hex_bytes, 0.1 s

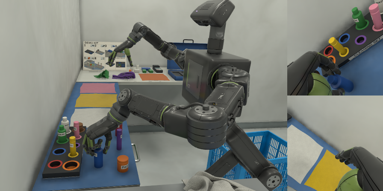R -115 261 1312, 0 100 0, -99 0 -17, 96, tips 15 -12 123, 21 106 124, 4 106 125, -13 107 122, -28 104 102. L -140 457 725, -1 100 0, 99 1 17, 27, tips 15 -24 125, 24 -66 126, 6 -66 125, -10 -40 66, -21 -39 59. Base. Camera 1321, 2 32 95, 100 -5 0

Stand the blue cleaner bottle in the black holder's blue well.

800800800800800800000800800800800800800800800800800800800800800800800800800800800800DF68007BF7F57F580C7F58007D87F6800800800800800800800800800
